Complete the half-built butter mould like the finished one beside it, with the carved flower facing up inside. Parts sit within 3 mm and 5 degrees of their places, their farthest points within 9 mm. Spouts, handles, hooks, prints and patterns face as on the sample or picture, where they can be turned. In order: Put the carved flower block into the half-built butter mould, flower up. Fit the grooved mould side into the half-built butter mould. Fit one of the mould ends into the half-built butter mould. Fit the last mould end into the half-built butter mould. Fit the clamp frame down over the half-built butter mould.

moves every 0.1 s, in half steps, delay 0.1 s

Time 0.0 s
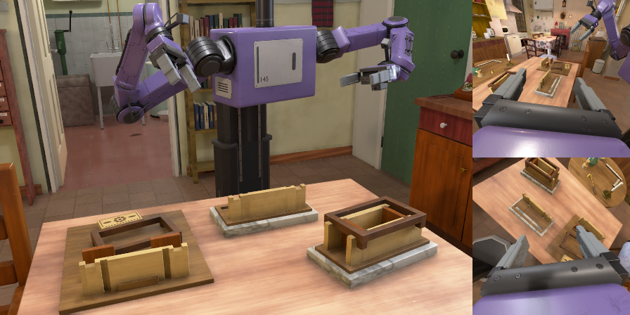C518 R467542522547573450462466414094e411568591 L584548563422507438440516578094e649520675

hold
Re494490511
Re483472528
Re476456547
Re473444556
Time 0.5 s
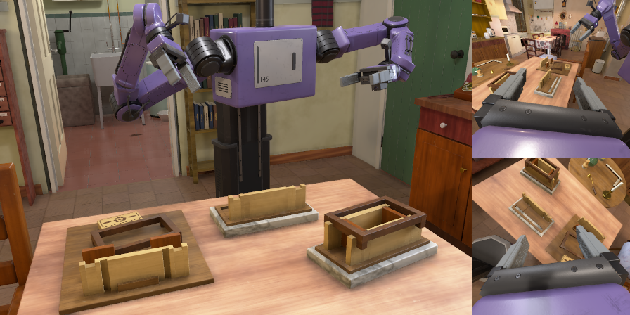C518 R467542522547573451462466414094e410566592 L584548563422507438440516578094e649520675

Re475438560
Re477434561
Re481430560
Re486426560
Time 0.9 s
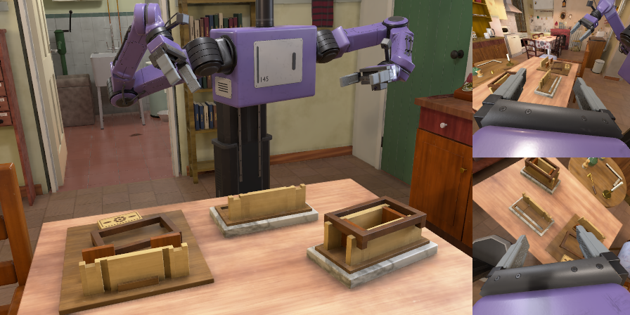C518 R467542522547573451462466414094e405557601 L584548563422507438440516578094e649520675

Re490420560
Re496416558
Re501412556
Re504428546
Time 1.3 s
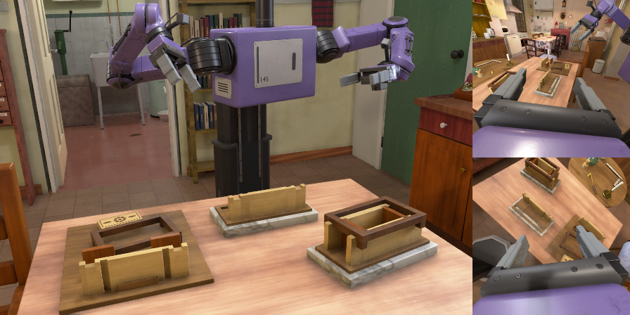C518 R467542522547573451462466414094e403540613 L584548563422507438440516578094e649520675

hold
hold
hold
hold
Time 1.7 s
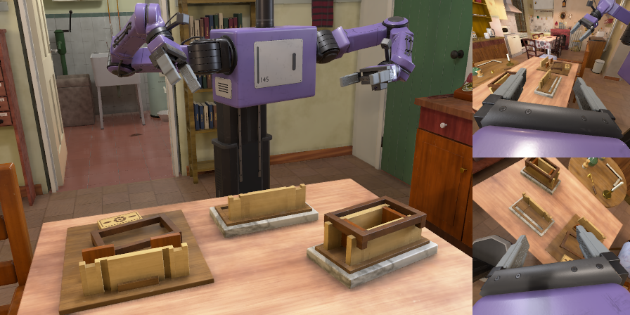C518 R467542522547573451462466414094e404534617 L584548563422507438440516578094e649520675

hold
hold
B500500501
B500500506
B500500514
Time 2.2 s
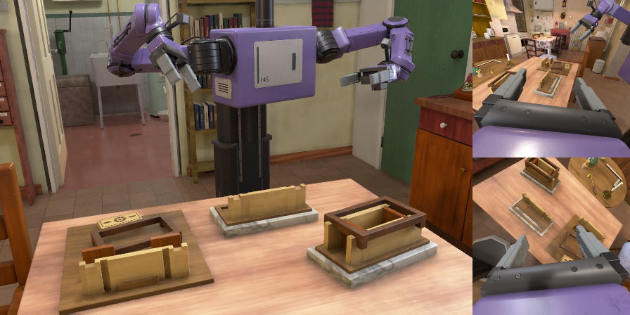C518 R468542522547573451463466414094e404534616 L584548564422507438439516578094e648520675

B500500523
B500500531
L503500501 B500500539
R502500499 B500500547
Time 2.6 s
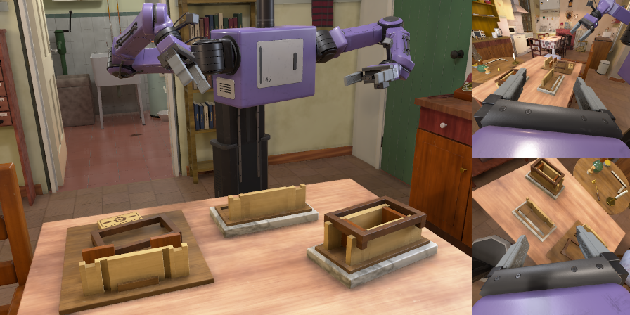C518 R478542518551573455470466411094e407534607 L591548570428507431433516572094e645520686

R502500499 B500500554
L501500502 B500500560
B500500565
R502500502 B500500571
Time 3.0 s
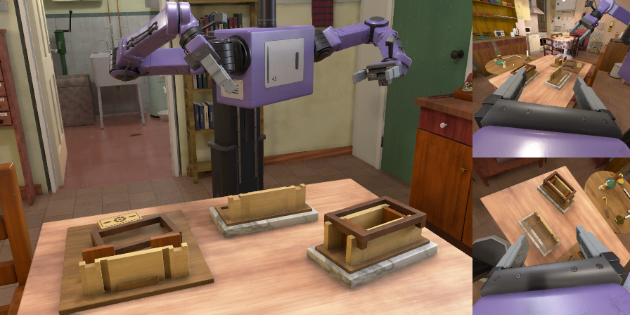C518 R497542513557573463483466407094e412534593 L601548581439507421423516562094e639520702

B500500576
B500500579
B500500582
B500500584
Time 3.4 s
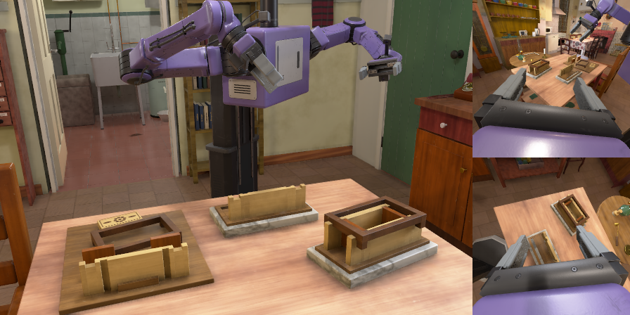C518 R530542513565573478507466406094e429534566 L613548604460507409410516540094e618520733

R500498500 L500500502 B500500586
B500500586
B500500587
R500500500 B500500585
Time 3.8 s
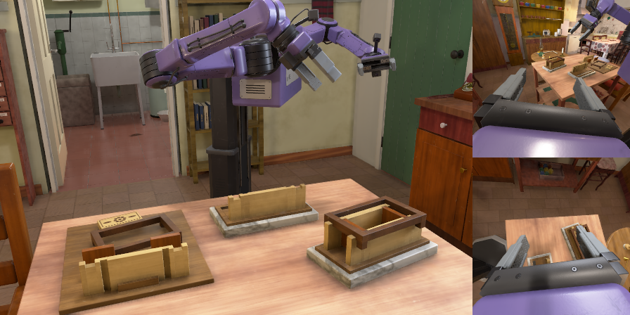C518 R558542519568573493528466410094e445534551 L619548627481507402403516520094e599520751

B500500583
B500500580
B500500577
B500500572
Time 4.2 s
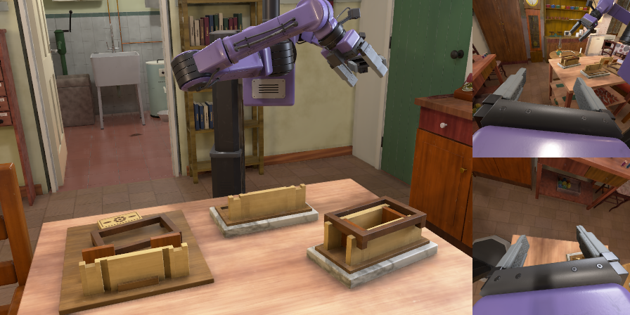C518 R586542532567573509548466419094e469534536 L620548652505507400401516496094e570520767

B500500566
B500500560
R498500499 B500500554
L501500499 B500500548
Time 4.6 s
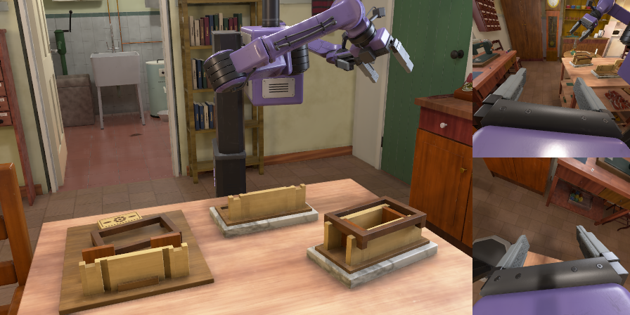C518 R606542547565573522563466430094e491534529 L616548671524507403404516478094e544520775

B500500540
R499500499 B500500532
L500498497 B500500524
B500500516
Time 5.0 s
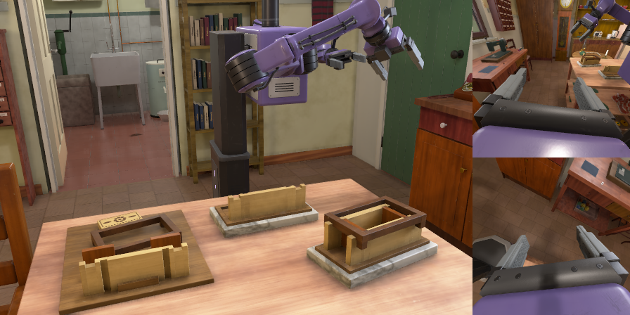C518 R616542557562573529570466437094e505534527 L613548682534507406407516467094e528520777

R497500497 B500500507
B496500502
R499500498 L502500499 B488500499
B476500499
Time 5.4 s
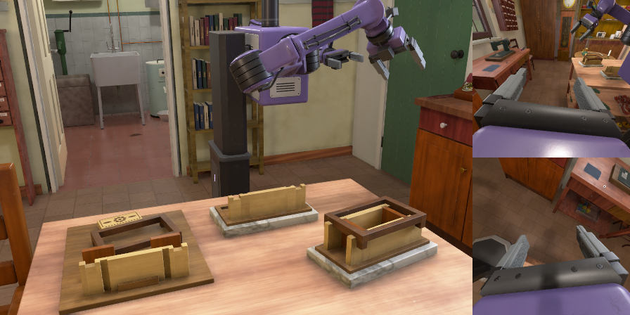C518 R616542559561573530571466439094e506535526 L611549683536507407408516465094e522520777

B466500499
R490496498 B456500499
B448500499
B441500499
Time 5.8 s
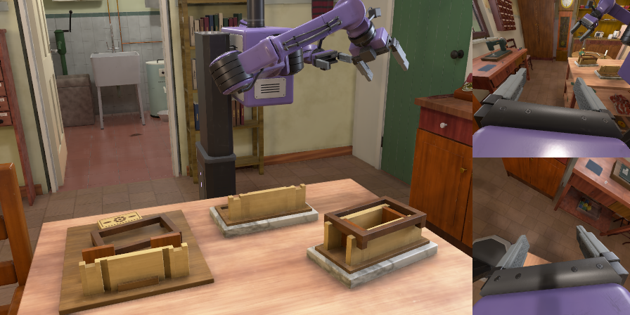C518 R598542554561573530571466439094e489535522 L594548678536507407408516465094e506520773

B436500499
B432500499
B430500499
B430500499
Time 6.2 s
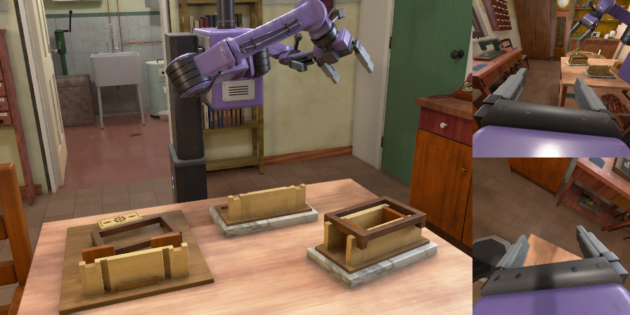C518 R575542548561573530571466438094e469535517 L570548672536507407408516466094e486520768

B432500499
B435500499
B440500499
B447500499
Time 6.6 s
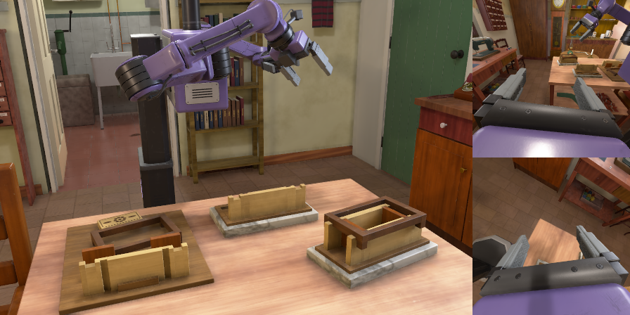C518 R544542540561573530571466438094e435535509 L539548664536507407408517466094e453520759

B455500500
B464500500
B474500500
B485500500
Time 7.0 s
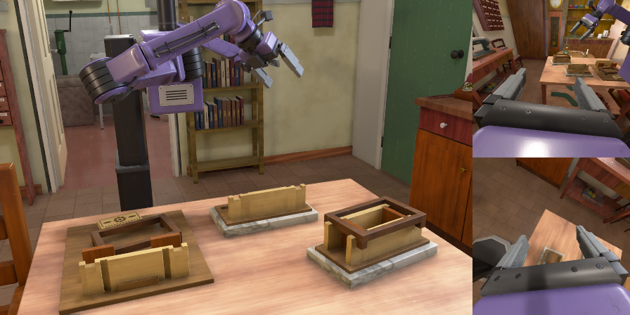C518 R528542536562573530571466438094e419535505 L524548660536507407408517466094e438520756

B495500498
B500500493
B501500484
B500500473
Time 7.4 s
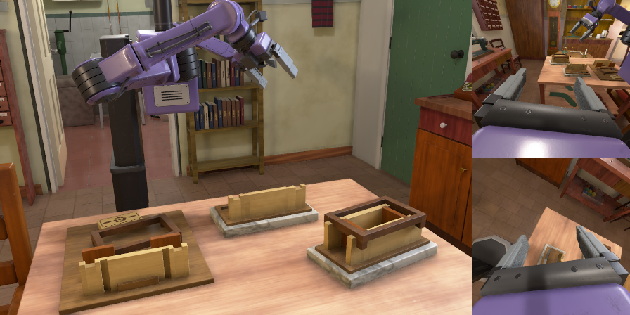C518 R526542534562573528570466437094e415535505 L524549659534507406407516468094e439520755

B500500462
R494498497 L496498496 B500500453
B500500446
R501500499 B500500439
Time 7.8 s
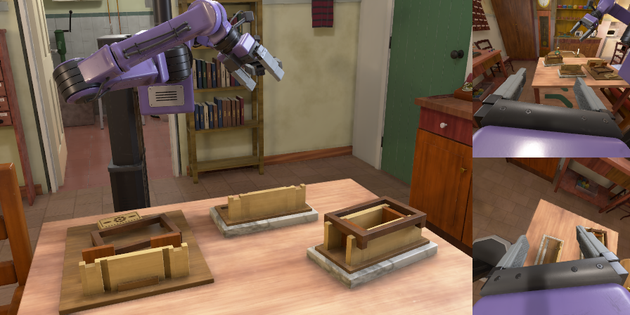C518 R513542522565573520561466428094e401535507 L528548645521507403403516480094e457520752

B500500432
R498500499 B500500426
R497500498 B500500422
B500500419
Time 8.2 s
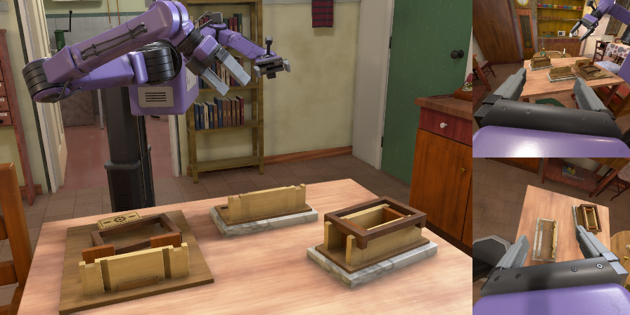C518 R491542506568573506544466417094e378535516 L531548624500507400401516501094e484520743

L501500498 B500500417
B500500416
B500500417
B500500419
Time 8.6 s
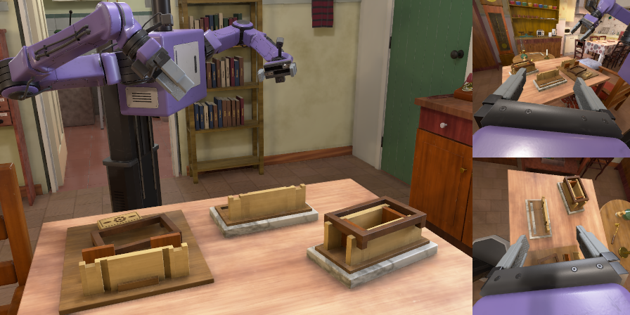C518 R462542494567573490523466409094e354535531 L529548598476507403404516525094e512520726

B500500422
B500500426
L500500502 B500500431
B500500438
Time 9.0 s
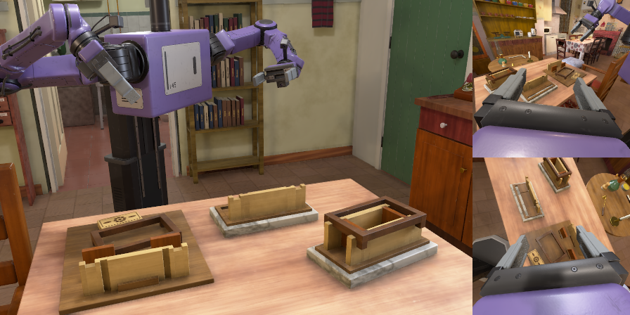C518 R433542490564573475503466406094e336535549 L522548577456507411412516545094e533520705

B500500445
R502500500 B500500454
L502500502 B500500462
B500500472
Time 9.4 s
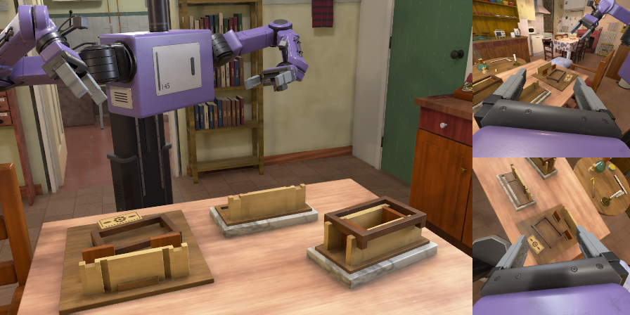C518 R417542490560573467491466406094e329535560 L515548565445507417419516556094e542520692

R502500502 L502500502 B500500482
R504500502
hold
L500500502
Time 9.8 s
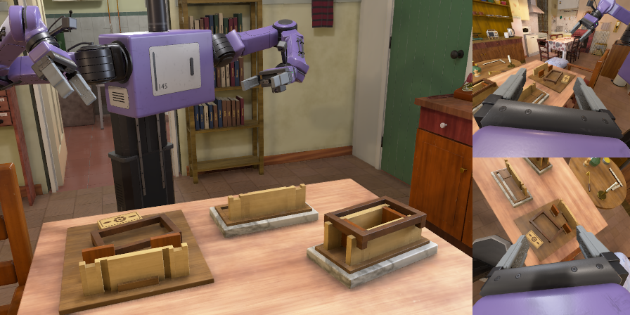C518 R411542491558573465486466407094e325535565 L513548561441507420421516559094e546520686

hold
hold
hold
R502510500502496500500 L504500503
R504526502504492500495e501514494 L509500509
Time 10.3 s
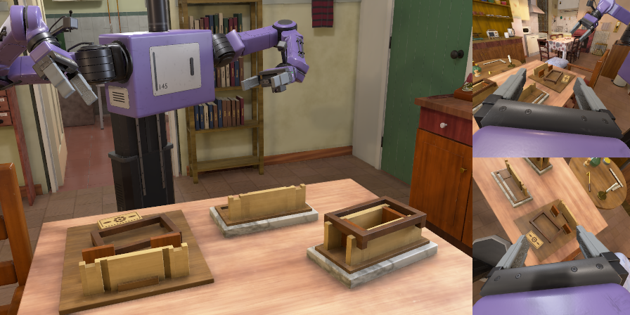C518 R412542491558573465487466407094e326535565 L513548562441507419421516559094e546520686

R508552501508486501500 L516500516
R510578501512478501495 L523500525
R512602501516470502500 L530500533
R514618502521466504495e498492470 L537500538
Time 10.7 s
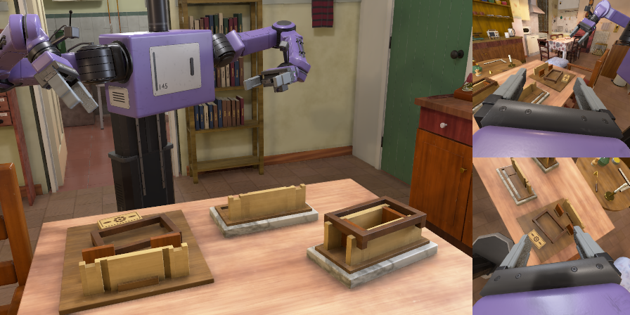C518 R413551491561575474495470405084e326537563 L516548565441507419421516559094e544522690

R517628504521464506500e499486458 L539500542
R517630504521462506494e501482443 L541500541
R515632504519462508500 L539500540
R513632505519462508496 L532502534
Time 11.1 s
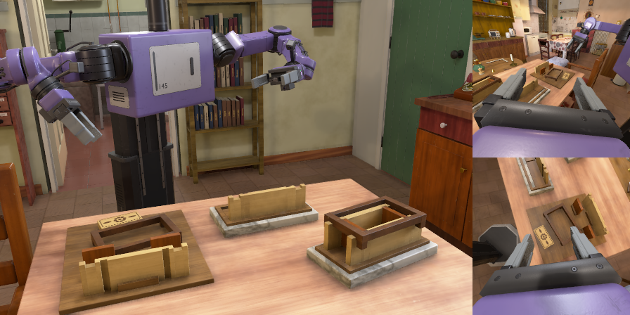C518 R416572491563578496516482403073e326535554 L523548571441507419421516559094e540528697

R512632503519462510500 L525500527
R512628503519462510497 L518500518
R517622504515466510500
R517612506511472509500 L504500503
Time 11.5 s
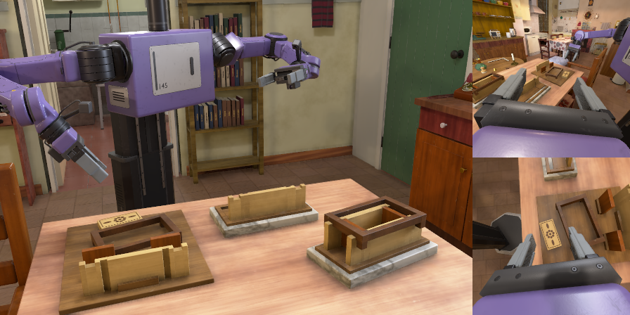C518 R418593492557580518538494408066e330534539 L527548576441507419421516559094e537532700

R519590508507482507500
R517566510505490505500e521498453
R513540509e515494470
R509522507
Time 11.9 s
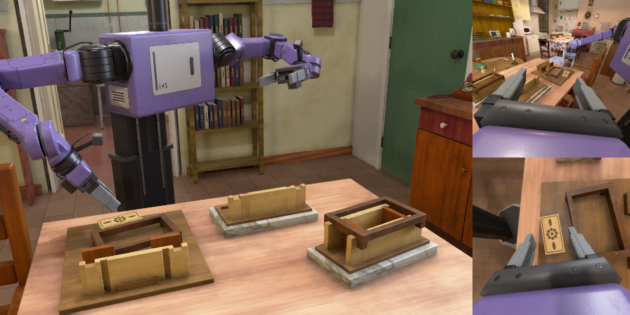C518 R421607493552581528548500412066e333535530 L527548576441507419421516559094e537533700

R504510503
hold
hold
hold
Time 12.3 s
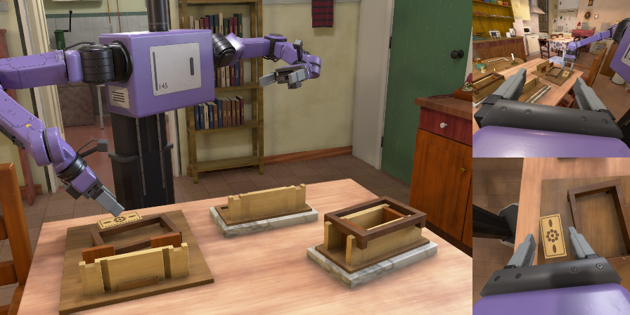C518 R422610493551581528548500412066e334534528 L527548576441507419421516559094e537533700

R504506502
R506516503
R513532507
R515544508
R515544508
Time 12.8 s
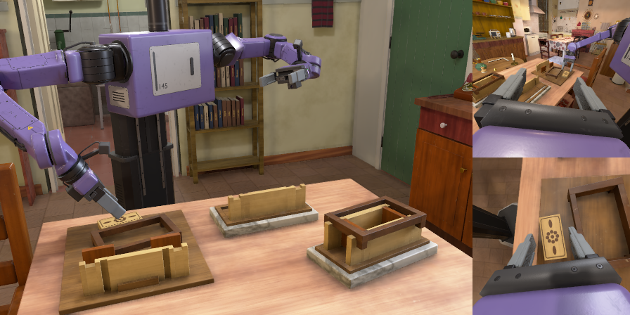C518 R423613494551581528548500412066e336535526 L527548576441507419421516559094e537533700

R511536507
hold
R502510502
hold
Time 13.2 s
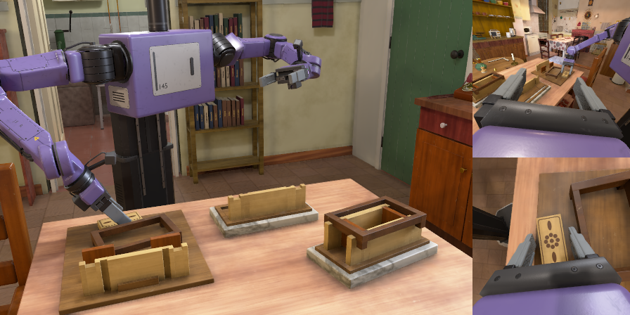C518 R425619495551581528548500412066e337535524 L527548576441507419421516559094e537533700

R500500500500500498460
R500500500500500498460
R500500500500500500460
R500500500500500500490
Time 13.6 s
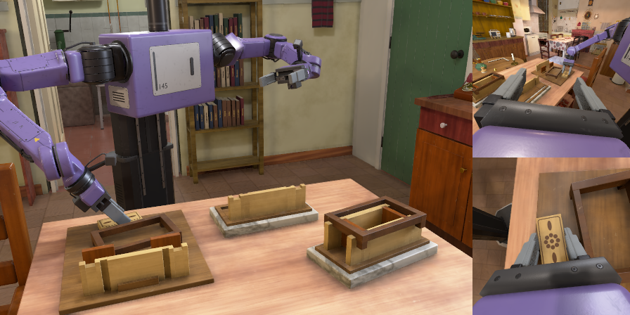C518 R425619495552581528548500412050e337535524 L527548576441507419421516559094e537533700

R500498500500500500490
R500486500500500500490
R500472500
R500462500
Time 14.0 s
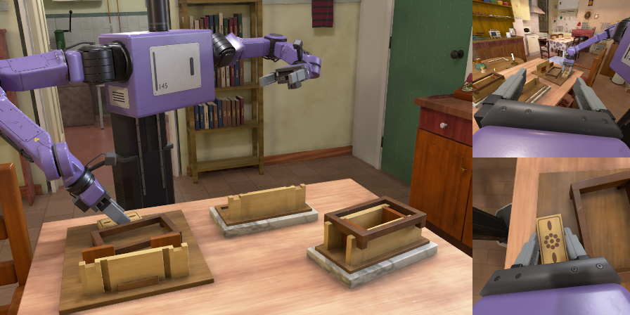C518 R425619495552581528548500412050e337535524 L527548576441507419421516559094e537533700

R500460500
R500470500
hold
hold
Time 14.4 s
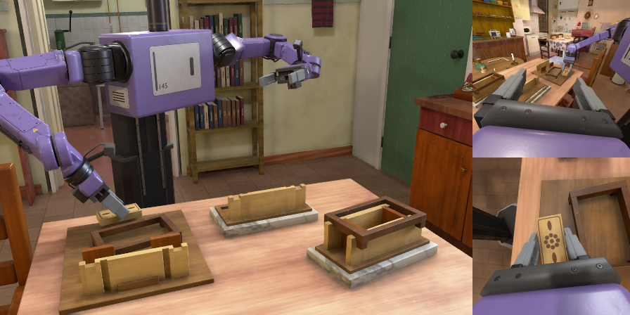C518 R425613495552581528548500412050e335535526 L527548576441507419421516559094e537533701

hold
hold
R502488502
R510476503
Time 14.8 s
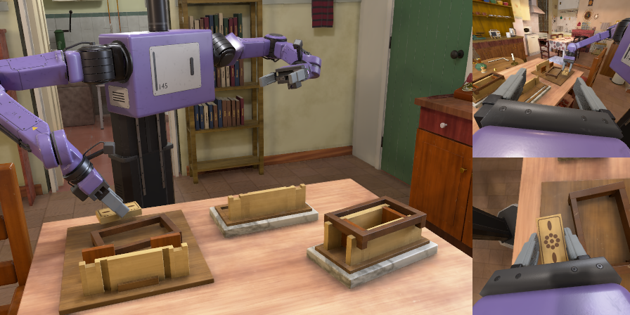C518 R425612495552581528548500412050e335535527 L527548576441507419421516559094e537533701

R537464508500502498500
R566460512498504498500
R599464516498506498500
R621472520498506498500
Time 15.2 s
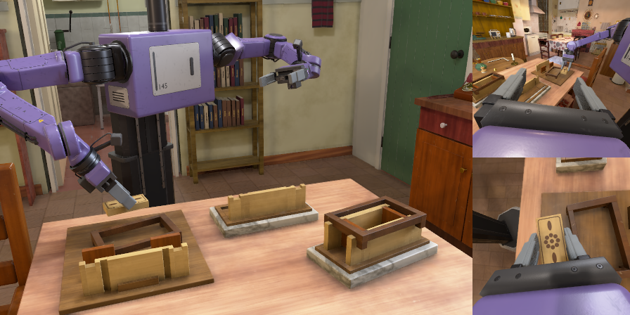C518 R434606497553581527546499411050e337535524 L527548576441507419421516559094e537533701

R634480522496508498500
R638484526496508497500
R638484526496508497500
R638484526496508497500
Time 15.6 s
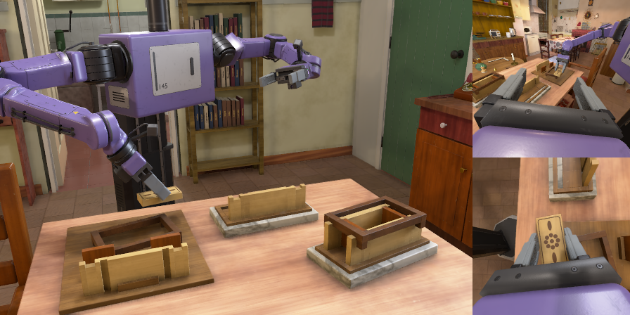C518 R453603500554581523543497410050e345535513 L527548576441507419421516559094e537533700

R638486526498508496500
R638486524496510497500e616490428 Le500502500
R638486524496510497500e624492439
R638486526496508497500e628492444
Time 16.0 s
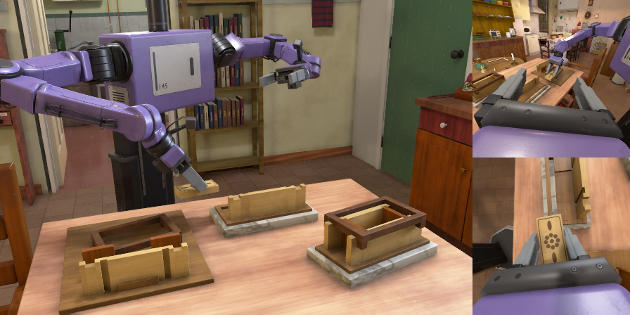C518 R476601504556581519539495408050e363532499 L527548576441507419421516559094e537533700

R638488526498508496500e634492456
R636490524496508497500e633496466
R625502521496508498500e628500477
R611514519496508498500
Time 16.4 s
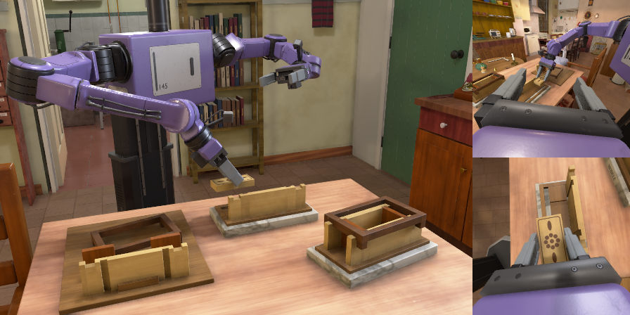C518 R501599508557581515534492406050e390531491 L527548576441507419421516559094e537533701

R584534514498506498500
R559548509
R533556504
R514554500
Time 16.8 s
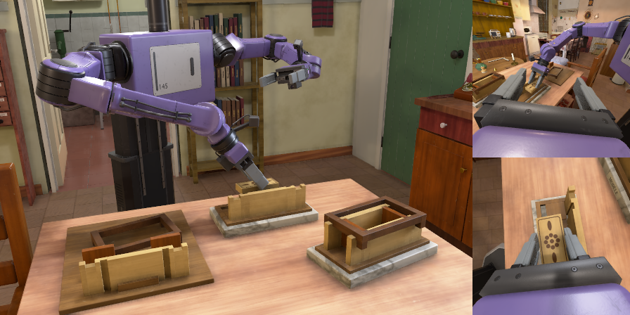C518 R513605510558580513532492406050e401533490 L527548576441507419421516559094e537533701

R502540500
R498524498
R498512500
hold
